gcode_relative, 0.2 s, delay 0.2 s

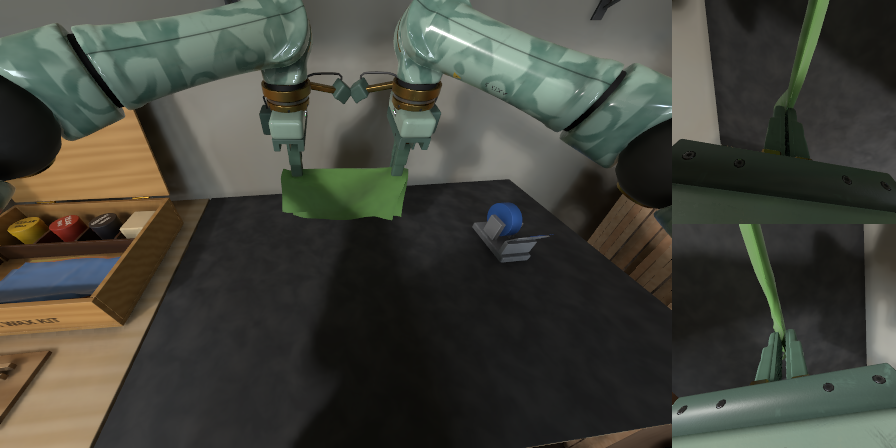R 631 -117 211, 14 1 -99, 99 3 14, 7. L 626 75 211, 15 2 -99, -99 -3 -15, 2. Base. Head 0 42. Camera 215 0 436, 74 0 -67, 0 -100 0

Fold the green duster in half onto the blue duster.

T1 G91 G1 X-3.2 Y2.1 Z4.9 A0.0 B-0.3 C-0.2 S7.2
T2 G91 G1 X-2.5 Y2.1 Z4.6 A0.0 B-0.5 C-0.7 S0.0
